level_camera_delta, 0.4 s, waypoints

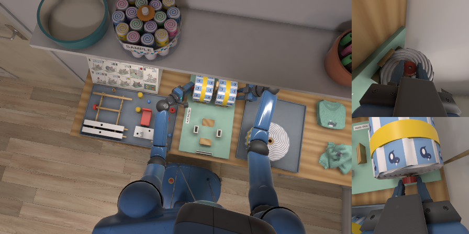R 368 1219 410, -49 86 13, 17 -5 98, 34. L 89 1216 460, 71 30 63, 7 -93 37, 34. Base. Camera 1312, 0 98 22, 100 0 0

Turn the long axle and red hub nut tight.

R499499502478500504512 L500501501532499494512 B500500500
